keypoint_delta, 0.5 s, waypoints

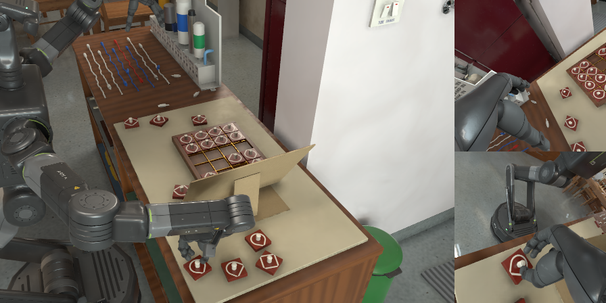R -71 862 670, 0 100 0, -90 0 44, 22, tips 15 28 124, 24 66 125, 6 65 125, -10 41 66, -21 39 60. L -271 512 1347, 0 100 0, -91 0 -41, 96, tips 15 12 123, 21 -106 124, 4 -106 125, -13 -107 122, -28 -104 102. Base. Camera 926, 1 61 79, 100 -1 0

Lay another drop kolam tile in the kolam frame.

R501520501493501503507501496t500503500i500493500m501494500r500500499l500500500 L500500500500500500500500500 B500500500
